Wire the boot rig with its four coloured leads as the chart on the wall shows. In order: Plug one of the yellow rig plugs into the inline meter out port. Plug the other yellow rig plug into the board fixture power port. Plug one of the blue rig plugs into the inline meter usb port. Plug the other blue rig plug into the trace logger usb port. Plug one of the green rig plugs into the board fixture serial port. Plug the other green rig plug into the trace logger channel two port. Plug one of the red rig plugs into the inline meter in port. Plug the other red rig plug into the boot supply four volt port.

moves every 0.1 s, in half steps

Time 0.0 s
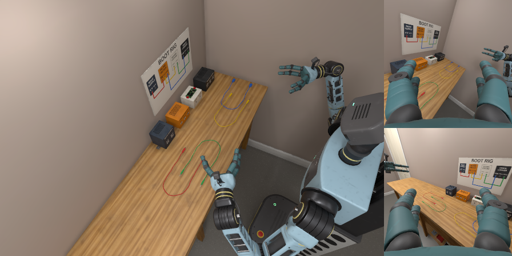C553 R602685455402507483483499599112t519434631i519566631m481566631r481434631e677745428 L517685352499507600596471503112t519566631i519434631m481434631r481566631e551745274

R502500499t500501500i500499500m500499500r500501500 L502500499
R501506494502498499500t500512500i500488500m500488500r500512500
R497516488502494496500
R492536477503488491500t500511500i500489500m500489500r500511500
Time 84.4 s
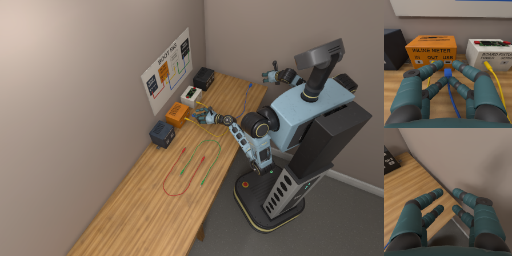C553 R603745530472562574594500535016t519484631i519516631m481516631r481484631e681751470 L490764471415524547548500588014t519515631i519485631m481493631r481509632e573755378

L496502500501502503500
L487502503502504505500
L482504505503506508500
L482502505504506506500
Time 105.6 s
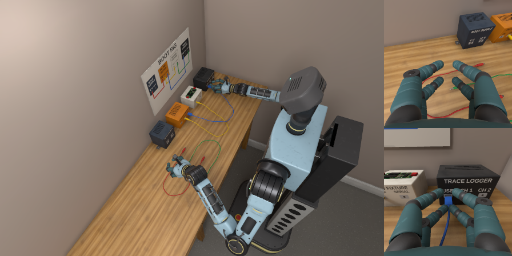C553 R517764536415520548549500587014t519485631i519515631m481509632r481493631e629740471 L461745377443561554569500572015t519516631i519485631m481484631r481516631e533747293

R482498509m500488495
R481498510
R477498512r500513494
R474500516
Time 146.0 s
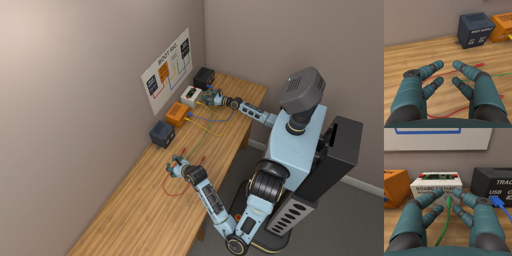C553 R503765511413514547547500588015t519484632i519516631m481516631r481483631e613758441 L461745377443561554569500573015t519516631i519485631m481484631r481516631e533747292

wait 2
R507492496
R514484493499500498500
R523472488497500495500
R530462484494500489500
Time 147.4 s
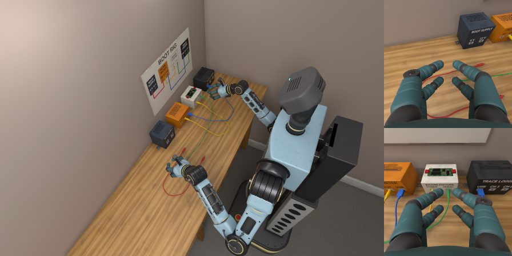C553 R514750505426554540547499588015t519484632i519516631m481516631r481483631e604758439 L461745377443561554569500573015t519516631i519485631m481484631r481516631e533747292

R514476493483500473500
R509482495490500481500
R506492499494500488500
R504496498497500495500
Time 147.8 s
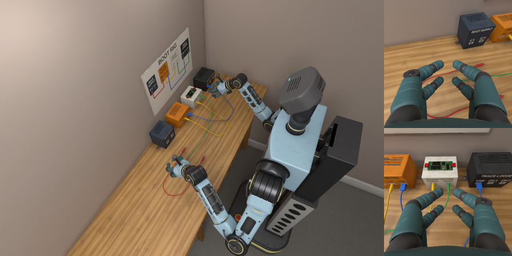C553 R516747504434566536548500588015t519484632i519516631m481516631r481483631e599756445 L461745377443561554569500573015t519516631i519485631m481484631r481516631e533747292

hold
R502498499
hold
R504498498
R511498492501502502500
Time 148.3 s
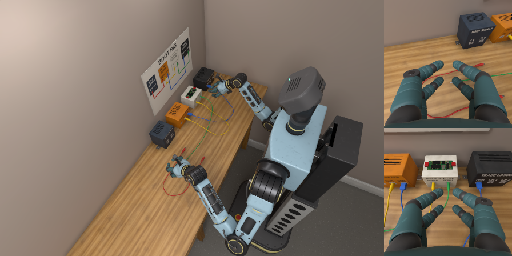C553 R516747504435567535548500588015t519484632i519516631m481516631r481483631e598756445 L461745377443561554569500573015t519516631i519485631m481484631r481516631e533747292

R523496483502504504500
R538494469504508507500e539514466
R549494461505512509500
R548494462505512509500
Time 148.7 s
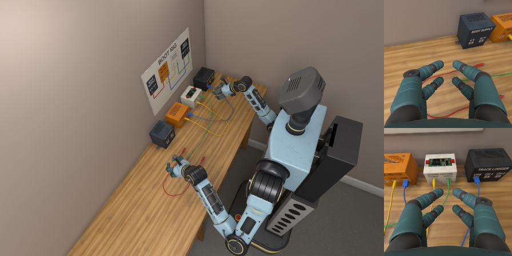C553 R523746499434563540552500585015t519484632i519516631m481516631r481483631e604758439 L461745377443561554569500572015t519516631i519485631m481484631r481516631e533747292

R536494470504510507500
R522498482
hold
R504500500
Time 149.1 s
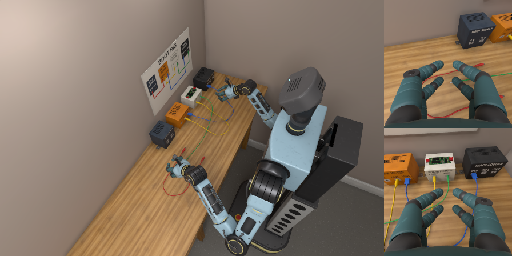C553 R526746496434561544555500583015t519484632i519516631m481516631r481483631e609759433 L461745377443561554569500573015t519516631i519485631m481484631r481516631e533747293

hold
hold
hold
B500504509
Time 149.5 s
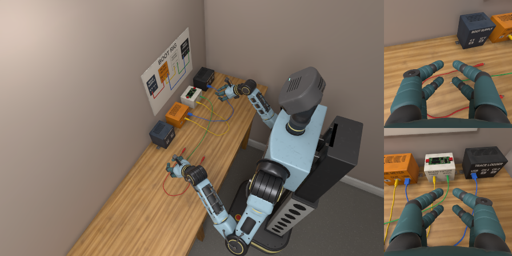C553 R526746496434561543555500584015t519484632i519516631m481516631r481483631e609759434 L461745377443561554569500573015t519516631i519485631m481484631r481516631e533747293

B501511525
B502517543
B502522555
B502525562
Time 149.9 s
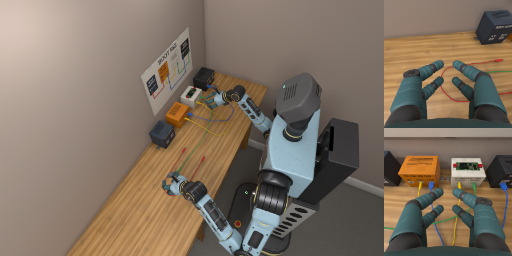C553 R504746478429561534543500590015t519484632i519516631m481516631r481483631e597759429 L456746351436562546558500582015t519516631i519485631m481484631r481516631e538747280

B503526563
R504498499 B503523558
B502518547
B501512531
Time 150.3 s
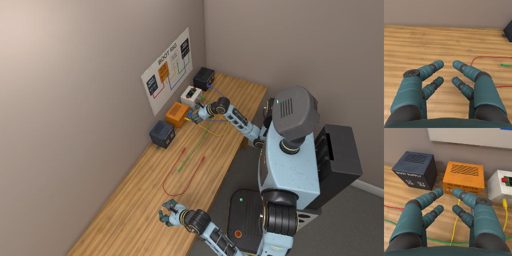C553 R482745452424561522528500596015t519484632i519516631m481516631r481483631e581759419 L456746319429561535544499590015t519516631i519485631m481484631r481516631e549747262

B500506514
hold
hold
hold
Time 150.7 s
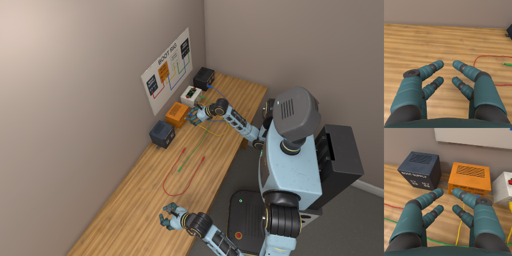C553 R481746451424561521526500596015t519484632i519516631m481516631r481483631e579759417 L457745318429561534543500590015t519516631i519485631m481484631r481516631e551747259

hold
hold
hold
hold
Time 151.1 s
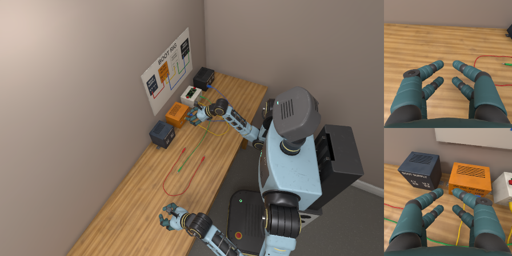C553 R481745451424561521526500596015t519484632i519516631m481516631r481483631e579759417 L456745317429561534543500590015t519516631i519485631m481484631r481516631e551747260

R501500492500494500500
R496500478500488498500
R491502459502478498500
R488502441501468496500
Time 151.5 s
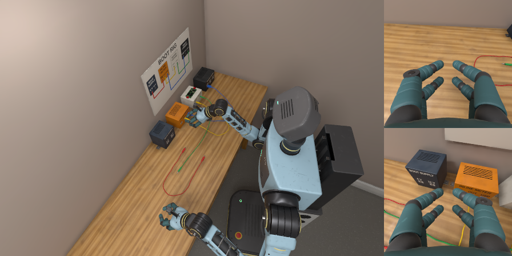C553 R480746446423562514518499598015t519484632i519516631m481516631r481483631e579759418 L456745317429561534543500590015t519516631i519485631m481484631r481516631e551747259

R486504429501462496500
R484504426501458496500
R483506424501458496500
R483506422501456494500
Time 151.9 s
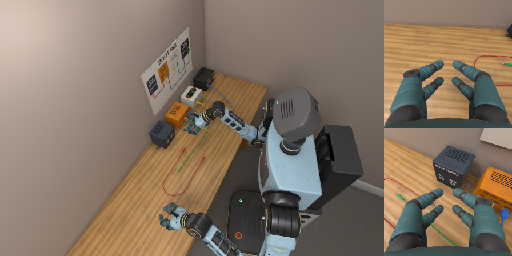C553 R477747432424565496493498600015t519484632i519516631m481516631r481483631e578758420 L456745317429561534543500590015t519516631i519485631m481484631r481516631e551747259

R483504422499456496500
R483504422499456496500
R485504421499456496500
R485506421501456496500
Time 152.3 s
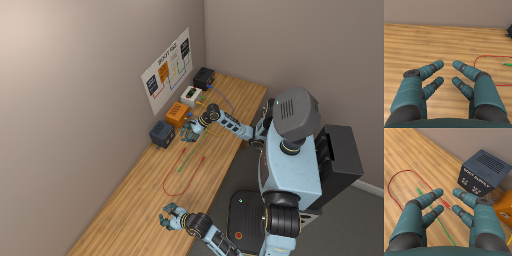C553 R474748417429567476466498594015t519484632i519516631m481516631r481483631e573758422 L456745317429561534543500590015t519516631i519485631m481484631r481516631e551747259

R485508423499456496500
R484508426499456496500
R484510428498456498500
R485514432498456498500
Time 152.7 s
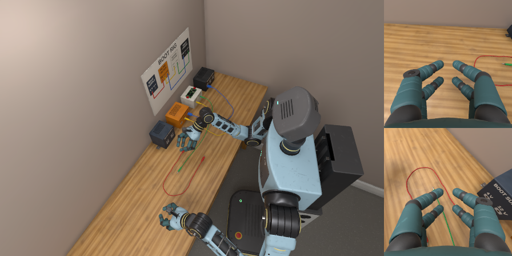C553 R471750403440568458443499582015t519484632i519516631m481516631r481483631e567756423 L456745317429561534543500590015t519516631i519485631m481484631r481516631e551747259

R486520438496456501500
R487526445495458505500
R491534459491460508500
R493538471488464510500
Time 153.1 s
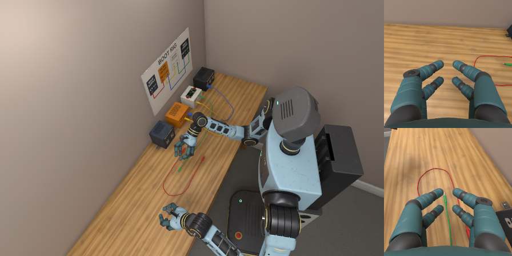C553 R468755394451565442423500564015t519484632i519516631m481516631r481483631e563755423 L456745317429561534543500590015t519516631i519485631m481484631r481516631e551747259

R495534483487472508500
R497528492491482508500
R500516498495490505500
R502506500
